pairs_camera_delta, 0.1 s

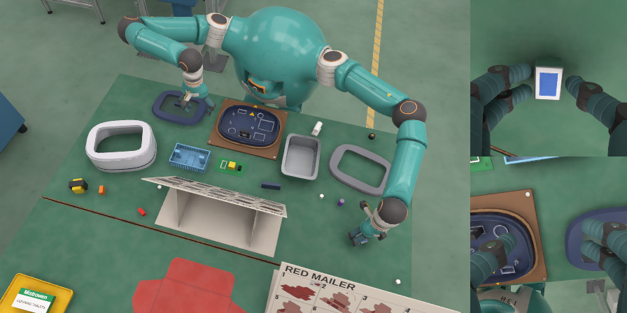R -132 -166 1183, 0 51 86, -94 -30 18, 60, tips 0 -39 146, 12 38 147, -12 38 147. L 422 268 1090, -1 52 86, 96 -25 15, 31, tips 0 25 146, 12 -24 147, -12 -23 147. Base. Camera 1100, 0 -52 -86

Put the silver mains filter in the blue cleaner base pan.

R: position x=+0 y=+0 z=+0 grip=+1 thumb thumb_x=+0 thumb_y=+0 thumb_z=+0 index index_x=+0 index_y=+1 index_z=+0 middle middle_x=+0 middle_y=+0 middle_z=+0 | L: position x=+0 y=+2 z=+3 rotation rx=+0.0 ry=+0.0 rz=+0.1 grip=-9 thumb thumb_x=+0 thumb_y=-5 thumb_z=+0 index index_x=+0 index_y=+5 index_z=+0 middle middle_x=+0 middle_y=+5 middle_z=+0 | base forward=+0 left=+0 turn_left=+0.0
